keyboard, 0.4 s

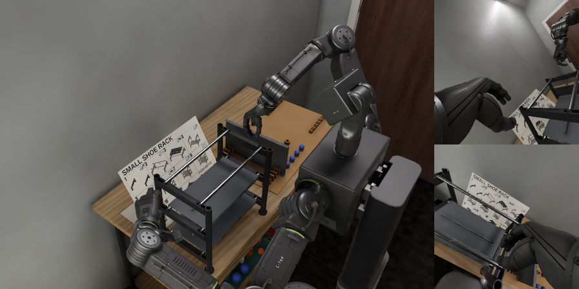R 128 1001 1163, 8 94 -33, -70 29 66, 15, tips 13 26 104, 20 54 105, 6 54 105, -8 33 55, -18 33 49. L -160 965 821, 12 73 67, 21 64 -74, 31, tips 8 -18 104, 18 -61 105, 4 -62 105, -8 -34 56, -18 -33 50. Base. Camera 1407, 0 67 74, 100 0 0

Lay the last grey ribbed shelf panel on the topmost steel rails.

R> d26 f28 w71 k12 e10 l3 z3 L> x1
